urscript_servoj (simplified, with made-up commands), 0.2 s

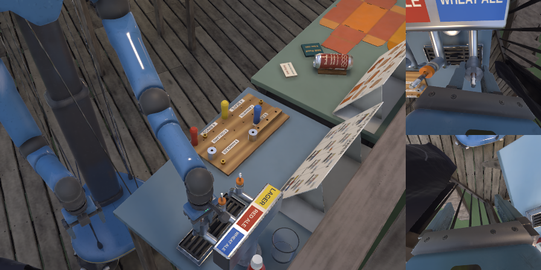R joints -7 9 104 0 -113 7, 477 -165 150, 0 0 -100, 0 100 0, 94. L joints -7 57 37 0 -94 -168, 719 137 233, 0 0 -100, 9 -100 0, 37. Torso joints 833. Base. Camera 1244 -154 1341, -56 33 -76, 54 84 -4
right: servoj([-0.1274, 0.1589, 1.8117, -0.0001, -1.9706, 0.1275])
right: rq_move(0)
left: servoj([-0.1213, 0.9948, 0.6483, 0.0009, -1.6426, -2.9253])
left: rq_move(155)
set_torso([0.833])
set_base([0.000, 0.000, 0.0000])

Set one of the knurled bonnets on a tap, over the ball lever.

right: servoj([-0.1272, 0.1609, 1.8084, 0.0001, -1.9700, 0.1273])
left: servoj([-0.1219, 1.0136, 0.6061, 0.0004, -1.6284, -2.9248])
left: rq_move(114)
set_base([0.000, 0.000, -0.0002])
